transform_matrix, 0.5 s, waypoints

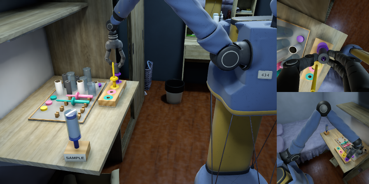R -299 -837 1039, 3 4 -100, -12 99 3, 24, tips 0 -25 176, 15 22 178, -15 22 178. Base. Camera 1242 -714 1658, -88 1 -48, 3 100 -2
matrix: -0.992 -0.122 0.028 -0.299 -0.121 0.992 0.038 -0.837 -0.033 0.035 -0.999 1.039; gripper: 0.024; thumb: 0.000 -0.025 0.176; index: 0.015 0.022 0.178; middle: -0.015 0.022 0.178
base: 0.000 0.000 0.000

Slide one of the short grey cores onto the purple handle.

matrix: -0.992 -0.121 0.027 -0.299 -0.120 0.992 0.036 -0.836 -0.031 0.033 -0.999 1.036; gripper: 0.009; thumb: 0.000 -0.016 0.173; index: 0.015 0.014 0.175; middle: -0.015 0.015 0.175
